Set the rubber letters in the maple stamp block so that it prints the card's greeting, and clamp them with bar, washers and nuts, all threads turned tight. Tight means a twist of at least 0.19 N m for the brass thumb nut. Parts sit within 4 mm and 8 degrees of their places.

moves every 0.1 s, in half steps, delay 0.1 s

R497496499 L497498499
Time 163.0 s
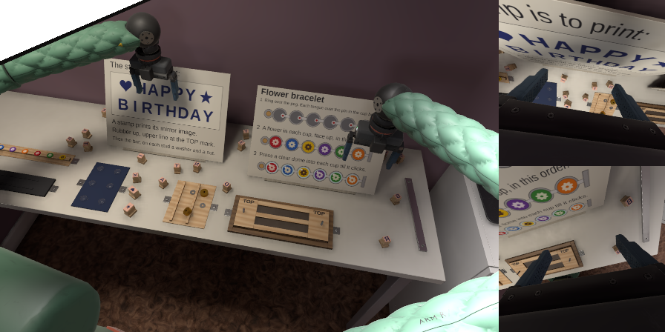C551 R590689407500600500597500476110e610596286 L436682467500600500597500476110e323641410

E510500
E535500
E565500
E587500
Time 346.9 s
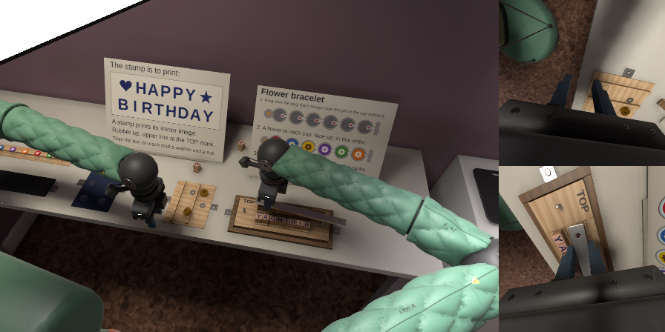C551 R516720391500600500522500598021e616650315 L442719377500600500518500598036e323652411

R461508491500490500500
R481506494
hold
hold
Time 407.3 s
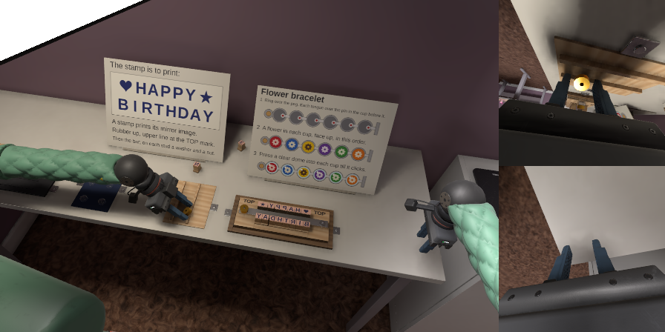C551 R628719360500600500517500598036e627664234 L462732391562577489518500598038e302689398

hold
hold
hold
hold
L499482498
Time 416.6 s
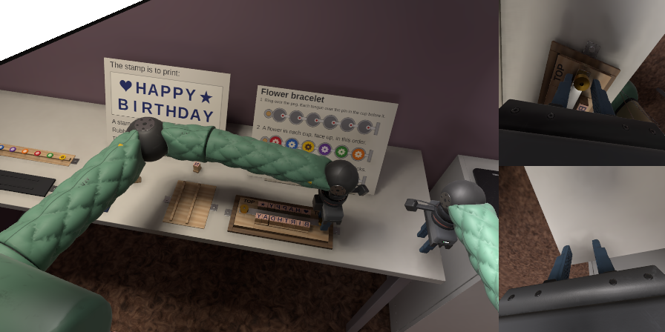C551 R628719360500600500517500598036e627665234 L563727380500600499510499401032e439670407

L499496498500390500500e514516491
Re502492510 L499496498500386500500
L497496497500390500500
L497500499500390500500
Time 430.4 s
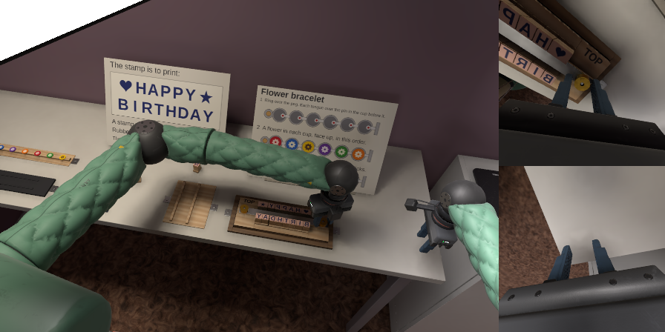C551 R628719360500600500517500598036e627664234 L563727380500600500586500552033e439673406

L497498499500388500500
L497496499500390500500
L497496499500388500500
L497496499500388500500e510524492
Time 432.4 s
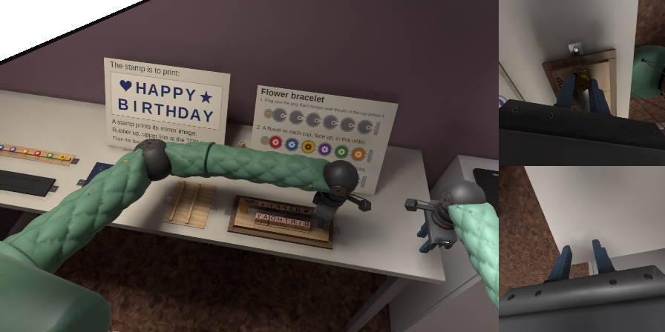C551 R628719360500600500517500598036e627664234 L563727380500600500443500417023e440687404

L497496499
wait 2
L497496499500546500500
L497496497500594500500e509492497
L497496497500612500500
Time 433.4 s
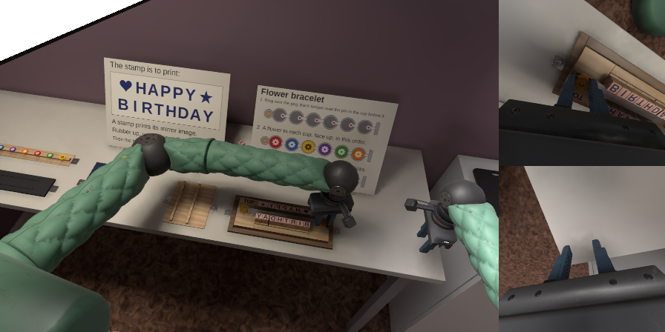C551 R628719360500600500517500598036e627664234 L563727380500600500401500510023e439681405

L497496499500612500500
L497496499500610500500
L497496499499612498500e509498495
Re502500512 L497496499499612498500
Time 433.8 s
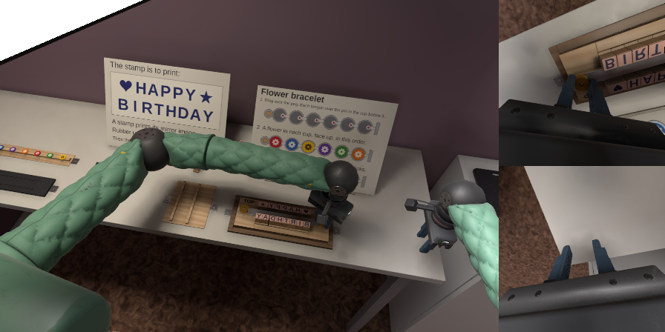C551 R628720360500600500517500598036e627663234 L563727380500600500441500581023e439678406

L497496499500612500500
L497496499500610500500
L497496499500612500500
L497496499500612500500
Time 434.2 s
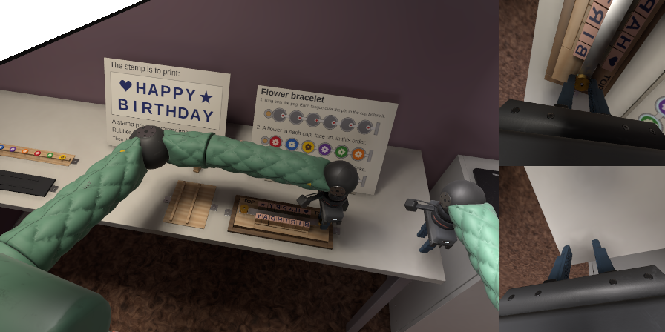C551 R628719360500600500517500598036e627664234 L563727380500600500521500598023e439675406

L497496499500612500500
L497496499500614500500
L497496499500612500500
L497496499500610500500
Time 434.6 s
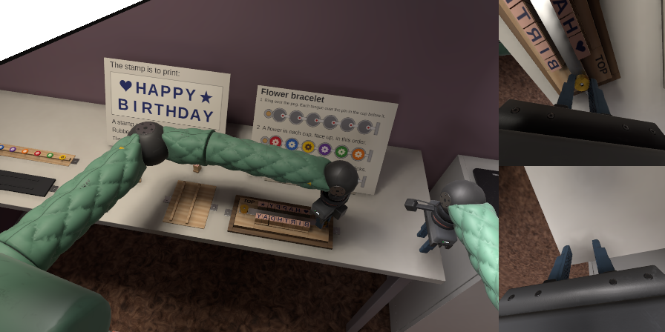C551 R628720360500600500517500598036e627664234 L563727380500600500591500540023e439672407

L497496499500612500500
L497496499500612500500e512506493
L497496499500612500500
L497496499500612500500
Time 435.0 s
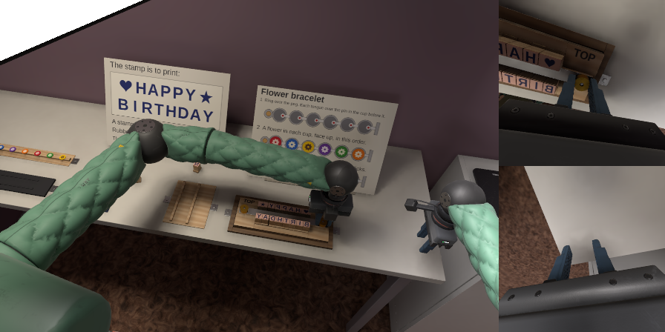C551 R628720360500600500517500598036e627664234 L563727380500600500595500469023e439671407

L497496499500610500500
L497496499500610500500
L497496499500614500500
L497496499500610500510
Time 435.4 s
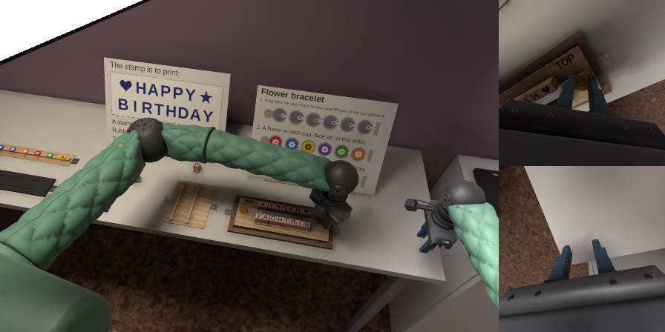C551 R628719360500600500517500598036e627664234 L563727380500600500531500405023e439669407

L497496499500578500500
L497496499500532500500
hold
hold
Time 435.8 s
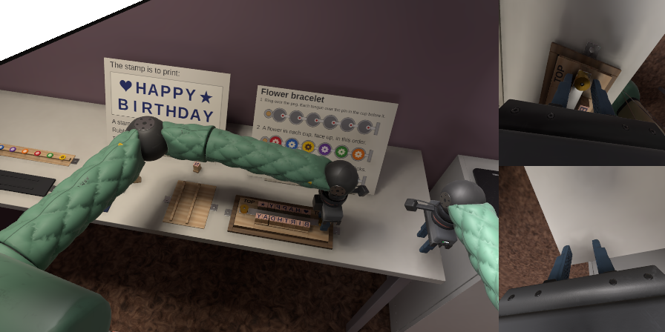C551 R628719360500600500517500598036e627664234 L563727380500600500496500400033e439669407

L497496497500468500500
L497496497500424500500
L497496499500400500500e511518494
Re502498510 L497496499500394500500
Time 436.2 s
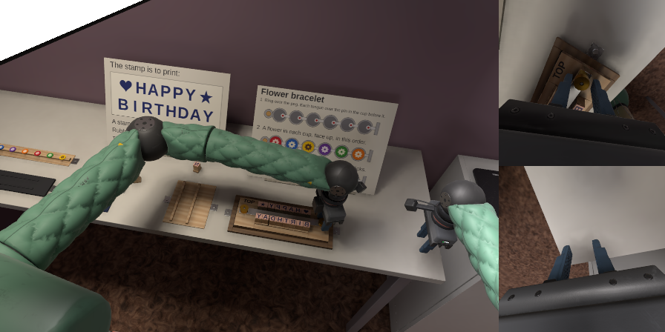C551 R628719360500600500517500598036e627665234 L563727380500600500532500405033e439670407

L497498499500394500500e511518494
Re502492512 L497494499502392499500
L497500499500394500500
L499494498500394500500e510516492
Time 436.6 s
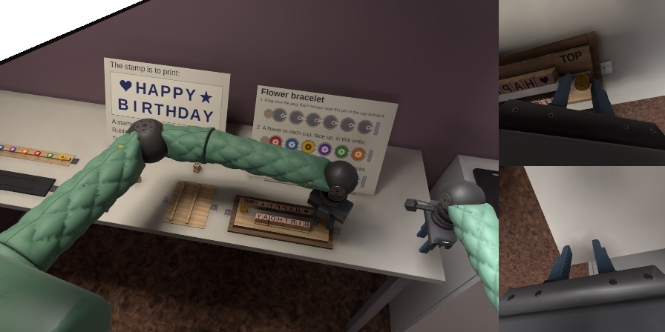C551 R628719360500600500517500598036e627664234 L563727380500600500594500466033e439670407

L497500497500394500500
L497496499500394500500
L498496501500394500500
L497496499500392500500
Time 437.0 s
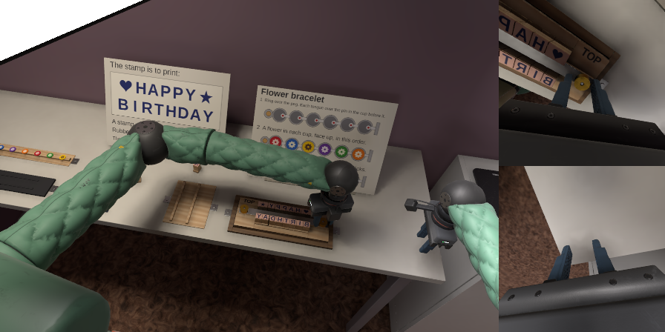C551 R628720360500600500517500598036e627663234 L563727380500600500594501534033e439673406

L497496497500392500500
L497498499502392499500
L497498499502392499500e508524493
L497498499500392500500
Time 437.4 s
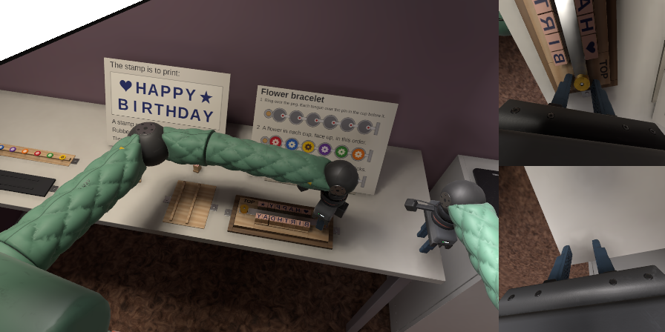C551 R628719360500600500517500598036e627663234 L563727380500600500540500592033e439675406

L497498499500390500500
L499494498500388500500
L499496496500390500500
L497498499500386500500
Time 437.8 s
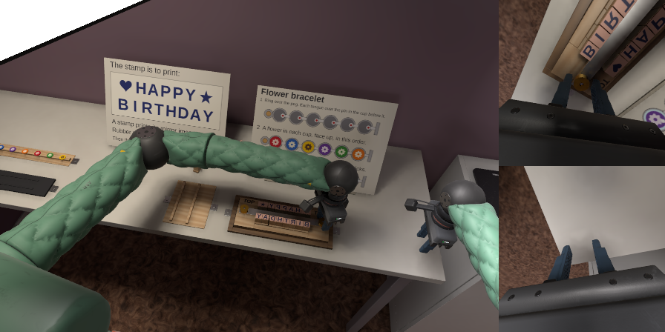C551 R628719360500600500517500598036e627663234 L563727380500600500451500587033e439678406

L497498499500386500500
L497496499500388500500
L497496499500388500500e512522491
L497496499500388500500
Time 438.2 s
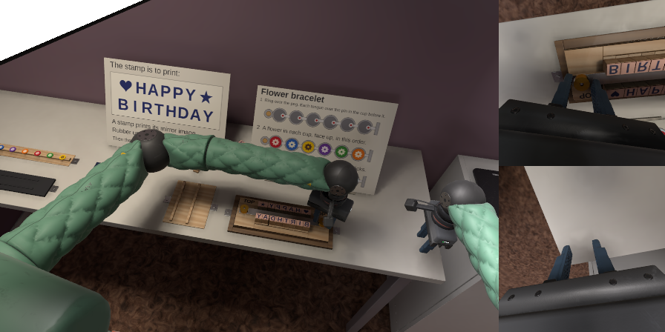C551 R628720360500600500517500598036e627664234 L563727380500600500402500521033e439681406

L497496499500386500500
L497496499500392500467e513526489
L497498497500426500500
L499498496500472500500
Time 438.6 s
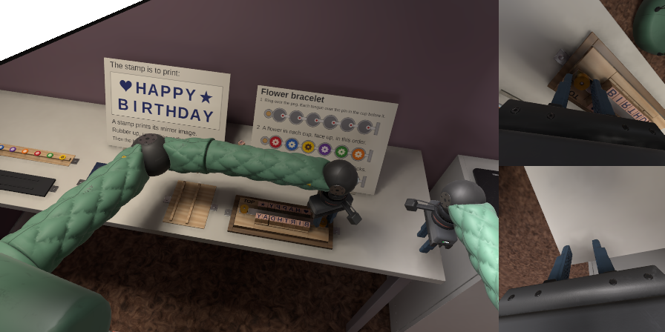C551 R628719360500600500517500598036e627664234 L563727380500600500412500453026e439685405

hold
hold
L497496499
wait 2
L497496499500544500500
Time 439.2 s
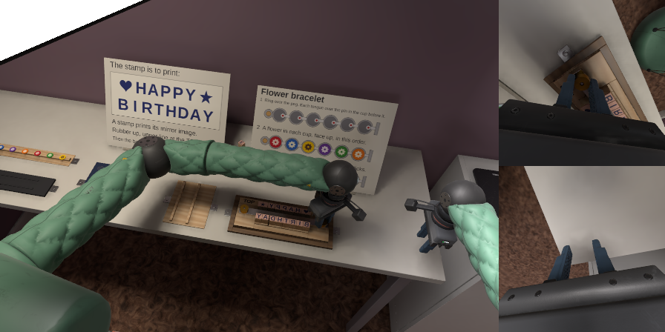C551 R628720360500600500517500598036e627664234 L563727380500600500414500448024e439685405

L499498498500590500500
L499498498500608500500
L499498498502608499500
L499498498502606499500
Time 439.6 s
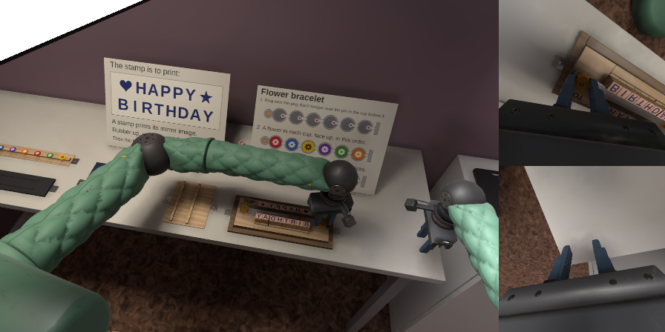C551 R628719360500600500517500598036e627664234 L563727380500600500400500508024e439681406

L497498499500608500500
L497498499500608500500e511496494
L497498499500610500500
L497498499500608500500
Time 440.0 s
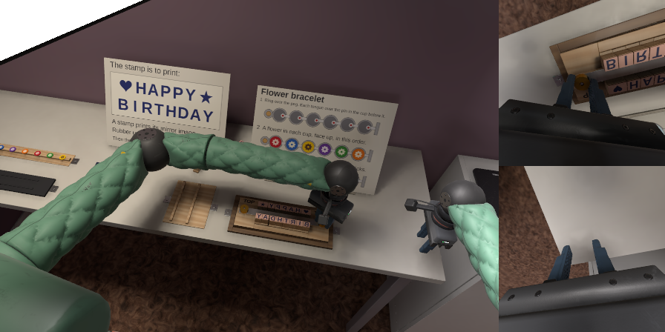C551 R628719360500600500517500598036e627663234 L563727380500600500438500578024e439678406

L497498499500608500500
L497498499500608500500
L497498499500606500500
L497498499500608500500e509504495
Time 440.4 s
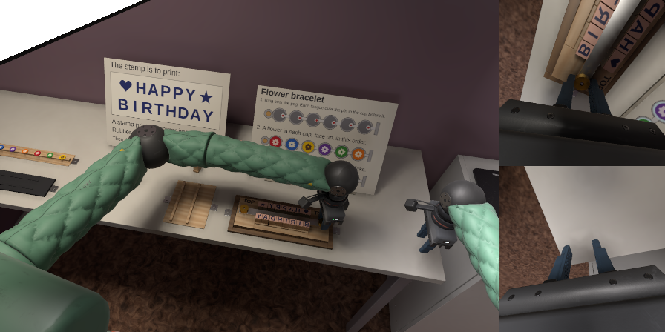C551 R628720360500600500517500598036e627663234 L563727380499600500513500599024e439674406

L497498499500610500500
L497498499500606500500
L497498499500606500500
L497498499500608500500
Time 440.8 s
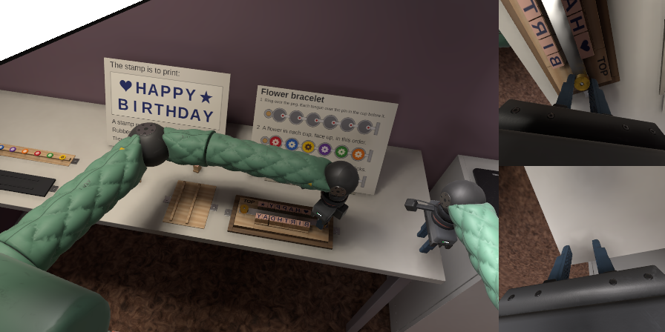C551 R628719360500600500517500598036e627663234 L563727380500600500581500558024e439673406

L497498499500606500500
L497498499500608500500
L497498499500610500500
L497498499500610500500e509508495
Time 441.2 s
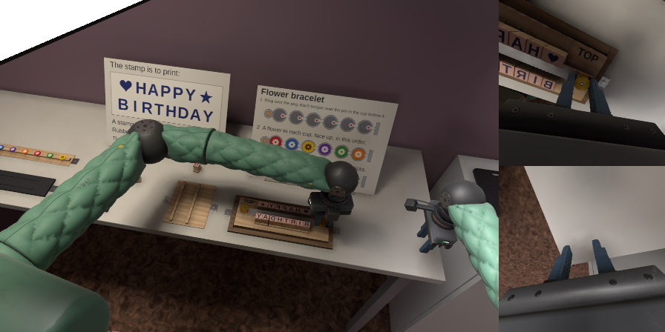C551 R628720360500600500517500598036e627663234 L563727380500600500598500482025e439670407

L497498499500610500500
L497498499500608500500
L497498499500608500500
L497496499500586500500
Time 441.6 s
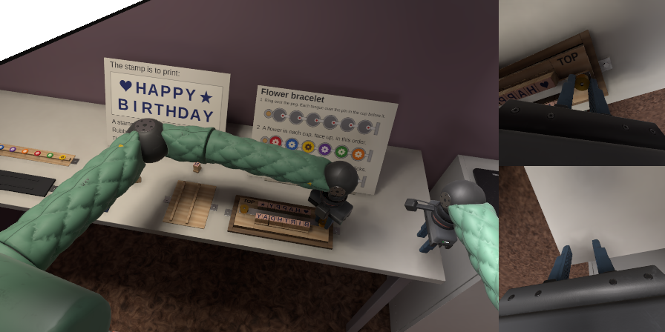C551 R628719360500600500517500598036e627664234 L563727380500600500555500417023e439670407

L497496499500460500500
hold
hold
hold
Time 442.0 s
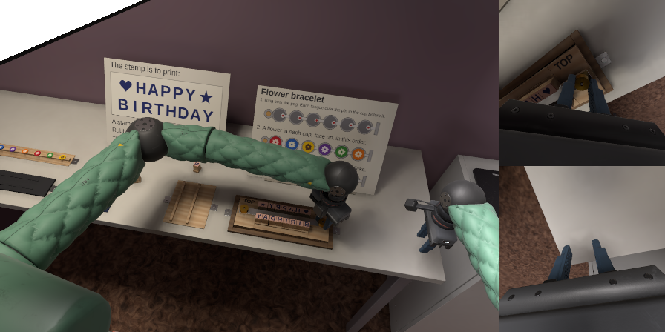C551 R628720360500600500517500598036e627664234 L563727380500600500561500421023e439670407

hold
L497496499500498500514
hold
hold
hold
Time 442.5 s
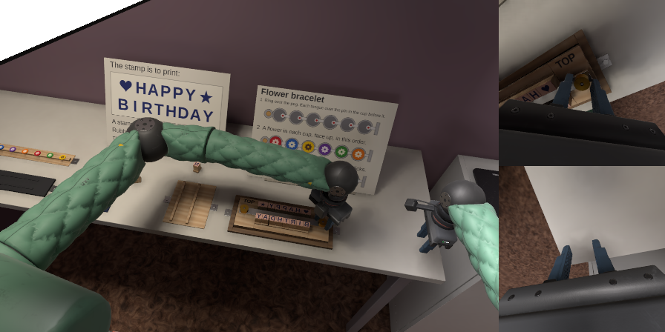C551 R628719360500600500517500598036e627664234 L563727380500600500562500421037e439670407

L497490499500492500500
L497478499500480500500
L495468498502458499500
L487466498502434499500
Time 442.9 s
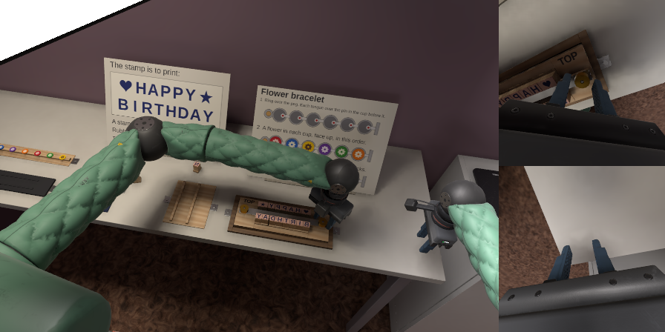C551 R628720360500600500517500598036e627664234 L563724380500600501574501433037e439668407

L469474503499418498500
L445488507499412498500e462516518
L418496509500408500500
L395498510498406501500
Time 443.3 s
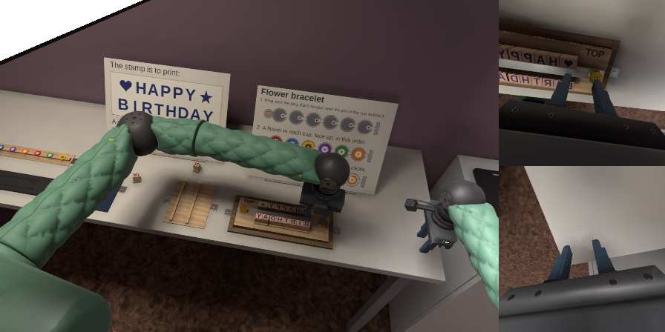C551 R628720360500600500517500598036e627664234 L551721381500600501600500492037e428668412

L383496513498408501500
L377496513500410500500
L377496513500408500500
L377498513500406500500
